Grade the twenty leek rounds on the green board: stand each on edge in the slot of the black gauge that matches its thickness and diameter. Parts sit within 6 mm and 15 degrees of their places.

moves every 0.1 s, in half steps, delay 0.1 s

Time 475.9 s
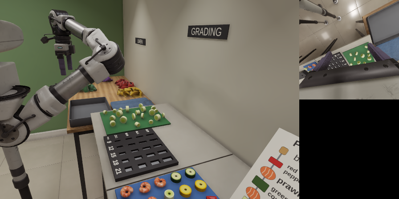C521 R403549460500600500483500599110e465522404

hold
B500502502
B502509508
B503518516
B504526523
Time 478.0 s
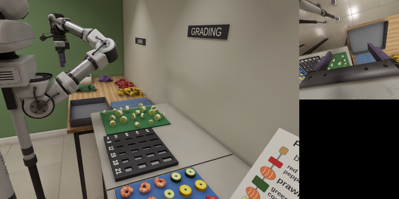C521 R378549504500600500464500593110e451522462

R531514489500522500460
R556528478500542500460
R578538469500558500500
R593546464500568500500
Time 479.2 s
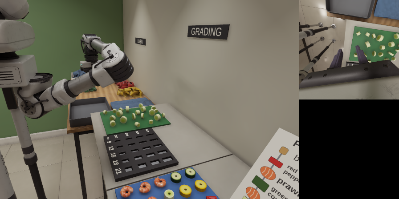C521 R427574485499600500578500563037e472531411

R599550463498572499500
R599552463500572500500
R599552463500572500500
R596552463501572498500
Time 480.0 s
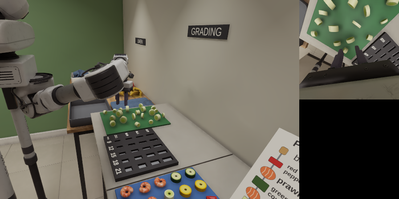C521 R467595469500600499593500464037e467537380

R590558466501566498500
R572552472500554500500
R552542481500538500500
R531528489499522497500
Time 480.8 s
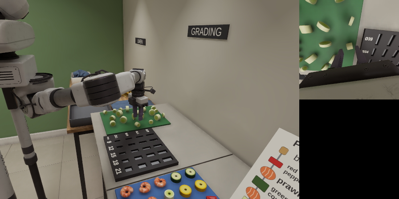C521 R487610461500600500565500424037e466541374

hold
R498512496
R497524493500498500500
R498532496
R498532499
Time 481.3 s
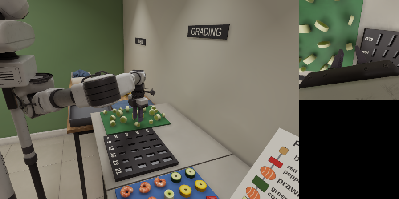C521 R487612460500600500565500424037e466542374

R500524500
R500516500500500500481
R500510500
R500506500
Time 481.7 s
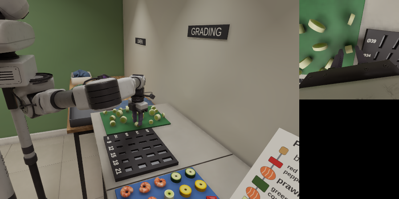C521 R486617460500600500565500424037e467545374

hold
hold
hold
R501486498
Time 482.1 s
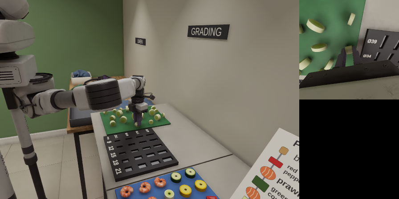C521 R486618460500600500565500424020e467545374

R500470493
R499456468500504500500
R498452440500508500500
R498458413500510500500
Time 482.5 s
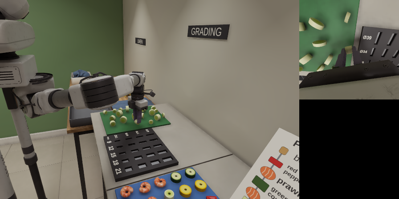C521 R486611456500600500564500423020e465542371

R496468398500512500500
R495476391498512499500
R496482389498514499500e424504422
R496490389500514500500e419510423
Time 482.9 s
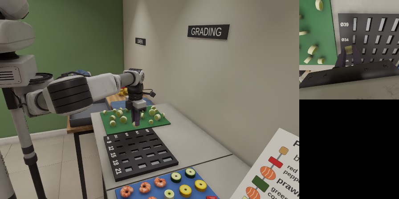C521 R485605435501600500557499418020e451539355

R497494387499514502500
R497498387499512502500
R496500389500512500500
R495506388500514500500
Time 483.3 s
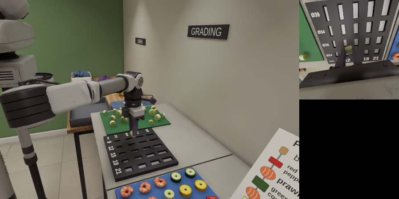C521 R485604412500600500549500413020e434541341

R497510387500514500500
R498518390499514502500
R497526399497512501500
R498532423498508499500
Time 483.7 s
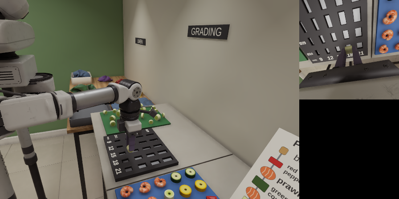C521 R484607389500600500540500408020e417545331

R498534451500506500500
R499526478
R500516493
hold
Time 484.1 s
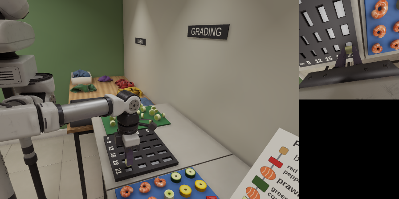C521 R483613380500600500537500407020e410549328

R500502500
hold
hold
R499508502
R499516502
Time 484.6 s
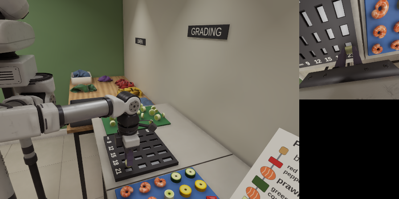C521 R483613379500600500537500407020e410549328

R499524502
R502526501
R502522501
R500514500
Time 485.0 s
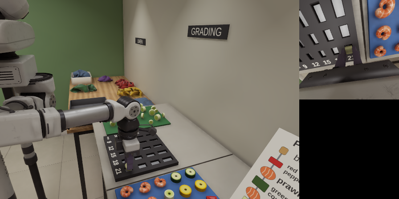C521 R483618380500600500537500407020e410551328

R498506499
hold
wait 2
R500500500500498500511
hold
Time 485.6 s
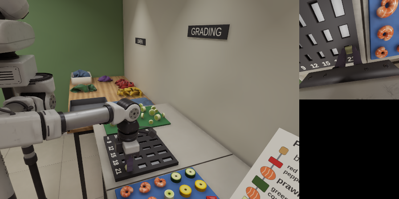C521 R483619380500600500537500407020e410552328

R500500500500500500500
hold
hold
hold
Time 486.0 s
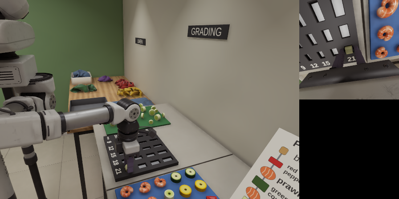C521 R483619380500600500537500407031e410552328

R500494500
R500480500
R497468508
R494462525500502500500
R486462553500504500500
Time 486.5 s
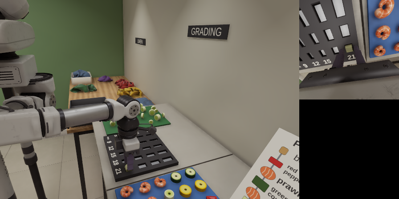C521 R483616380500600500537500407031e410550328

R476466579500506500500
R472474598500508500503
R469480606500508500500
R468484607500508500500
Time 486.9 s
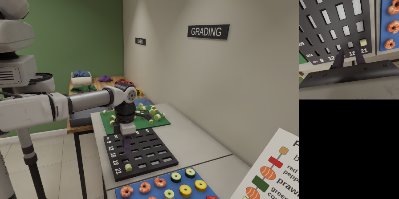C521 R479609395500600499533499406031e416544331

R468488607500508500500
R467490609502508501500e580500538
R468492607502508501500e589518542
R468494607502510501500e588504555
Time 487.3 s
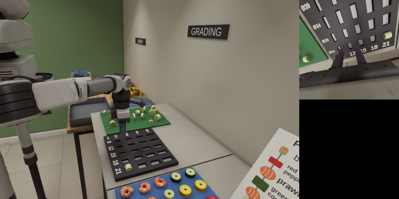C521 R472606417500600499528499404034e430539339

R468494607500510500500e585486568
R467494609500508500500e591504576
R470496608500508500500e591506585
R470498608503508499500e581500593
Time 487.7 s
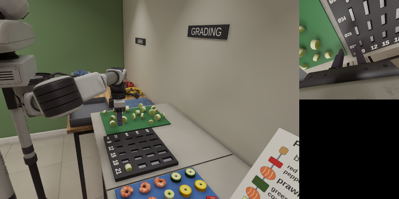C521 R466604440500600499522499402034e449539353

R468498607503508499500e578512598
R468500607500508500500e573514605
R470502608500508500500e560500615
R468504607500508500500
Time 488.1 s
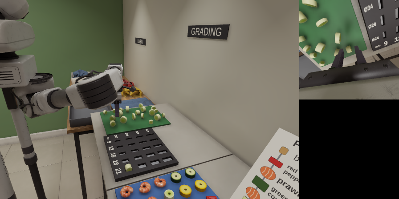C521 R459604463500600499516499401034e466541373

R467504609502510501500
R468506607502510501500e534512618
R469510606503508499500e532534615
R473516592501506498500e521530603
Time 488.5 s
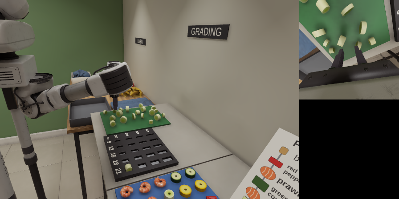C521 R453605485500600499509499400034e474540399

R479516572500506500500
R486514545
R493512522
R499508506
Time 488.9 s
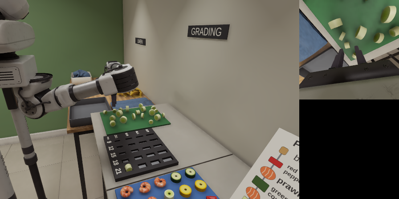C521 R448608501500600499505499400034e477544416

R501504503
hold
R500500500
hold
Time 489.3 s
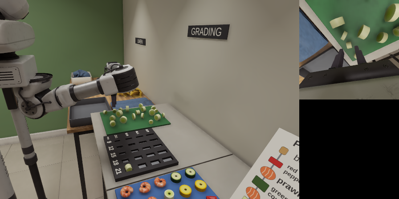C521 R448609502500600499505499400034e477544417

hold
R500512500
R501526498500502500500
R501534498
R500534500
